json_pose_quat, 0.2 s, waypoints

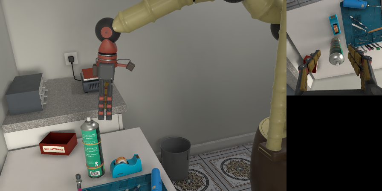R 223 708 1012, 2 13 -99, -98 19 1, 85. Camera -675 797 1409, 90 -23 -37, -27 -96 -6
{"arm": {"position": [0.223, 0.708, 1.012], "rotation": [0.050, -0.634, 0.771, 0.046], "gripper": 0.085}}

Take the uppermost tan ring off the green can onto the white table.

{"arm": {"position": [0.223, 0.712, 1.009]}}
